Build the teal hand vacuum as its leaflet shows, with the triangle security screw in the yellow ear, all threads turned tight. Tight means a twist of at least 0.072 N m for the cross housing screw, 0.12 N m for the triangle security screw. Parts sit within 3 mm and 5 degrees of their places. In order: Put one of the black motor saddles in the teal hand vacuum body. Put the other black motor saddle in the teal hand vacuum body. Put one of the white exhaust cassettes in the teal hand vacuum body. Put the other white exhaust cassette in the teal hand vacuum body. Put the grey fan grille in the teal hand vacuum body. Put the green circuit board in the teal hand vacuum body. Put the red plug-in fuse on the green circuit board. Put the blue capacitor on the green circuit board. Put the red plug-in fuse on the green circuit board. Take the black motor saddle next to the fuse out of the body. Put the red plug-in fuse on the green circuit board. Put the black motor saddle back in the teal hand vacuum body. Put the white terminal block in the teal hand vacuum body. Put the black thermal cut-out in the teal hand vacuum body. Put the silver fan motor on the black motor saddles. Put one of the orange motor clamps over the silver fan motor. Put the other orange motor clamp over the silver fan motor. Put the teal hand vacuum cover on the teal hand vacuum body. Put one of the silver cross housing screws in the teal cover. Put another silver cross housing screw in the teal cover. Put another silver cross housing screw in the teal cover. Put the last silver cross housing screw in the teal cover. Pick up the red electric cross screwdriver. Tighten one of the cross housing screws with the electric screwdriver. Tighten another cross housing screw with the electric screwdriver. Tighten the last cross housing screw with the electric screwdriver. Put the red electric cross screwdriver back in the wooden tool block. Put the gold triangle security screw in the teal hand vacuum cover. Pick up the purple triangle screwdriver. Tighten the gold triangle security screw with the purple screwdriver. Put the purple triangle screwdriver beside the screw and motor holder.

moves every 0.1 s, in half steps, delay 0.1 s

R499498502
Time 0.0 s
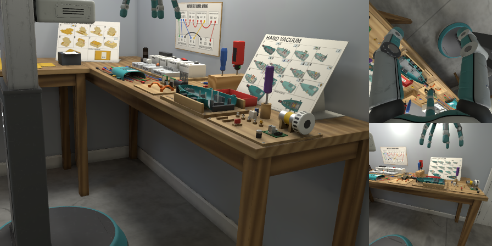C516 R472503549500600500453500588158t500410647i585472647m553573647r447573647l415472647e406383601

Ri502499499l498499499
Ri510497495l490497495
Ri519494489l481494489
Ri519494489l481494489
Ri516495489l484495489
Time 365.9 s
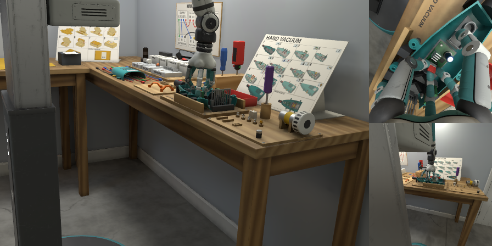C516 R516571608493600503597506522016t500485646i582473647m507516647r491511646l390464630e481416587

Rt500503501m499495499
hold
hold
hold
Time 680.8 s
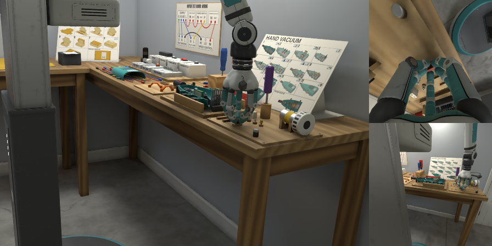C516 R543577535500600501450499586015t500486647i515495647m510514647r491512647l485495647e494425543

Rt500505500i499500500m497495500r501499500l501500500
Rt500505500i500500499m500500499r500500499l500500499
Rt500505500
Rt500505500
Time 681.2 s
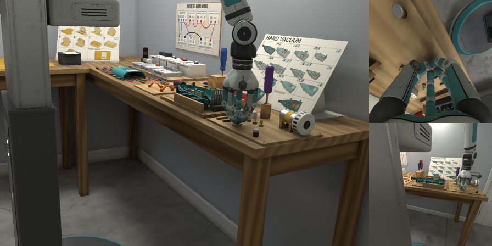C516 R543577535500600501450499586010t500492647i516494647m509513647r492512647l485495647e494425543

Rt500502499i495502498m496494498r503495498l506502498
Rt500504496i490504495m493489495r506491495l510503495
Rt500505495i488504494m492488493r507489493l512504494
Ri490504495m494490494r506491494
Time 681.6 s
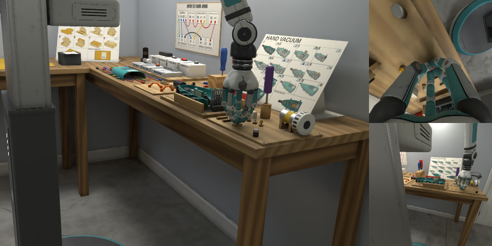C516 R543577535500600501450499586006t500492646i514494647m507511647r493510647l486495647e494425543

Rl510505495
Rm495492495r505493495
hold
hold
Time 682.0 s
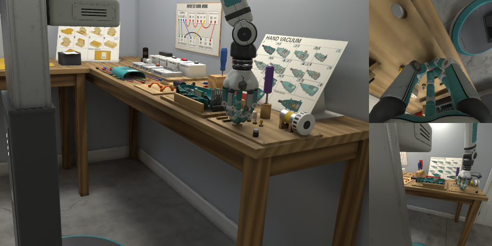C516 R543577535500600501450499586006t500493646i514494647m507511647r493510646l486495647e494425543

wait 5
Ri491505495m495491495r504492496l510505494
hold
hold
R498500499t500508496i486506492m492486491r507488492l515506491
R498502499t500511494i482507489m490483488r510485489l518507488
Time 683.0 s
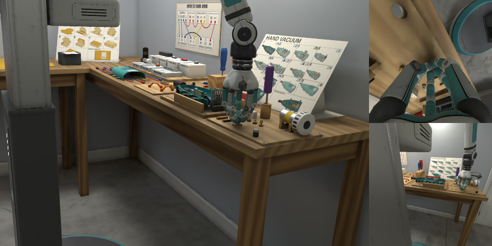C516 R543577535500600501450499586006t500493646i514494647m507511647r493510647l487495647e494425542

R497504501i482508489r510484489l519508488
R497504501
R496504500i485508490m490483488
Rr508484489
